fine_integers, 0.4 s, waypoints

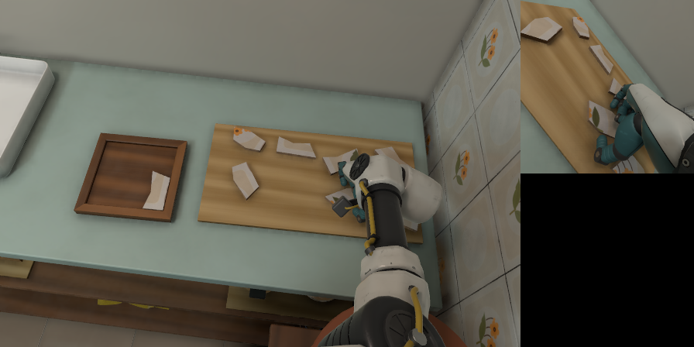R 324 -690 14, 0 0 -100, 99 -13 0, 34, tips 15 13 109, 15 80 110, 6 44 74, -10 41 66, -21 39 59. Base. Camera 25 -333 779, 47 -24 -85, -39 -92 4
32374,-69008,1403,-23621,-20702,41,3393,1542,1309,10929,1524,8050,10987,609,4355,7386,-1035,4052,6593,-2112,3916,5923,0,0,0

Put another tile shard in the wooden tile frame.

32399,-69017,1095,-23630,-20714,20,3435,1540,1302,10933,1499,8033,10979,610,4356,7396,-1039,4051,6589,-2147,3917,5881,-1,0,-2
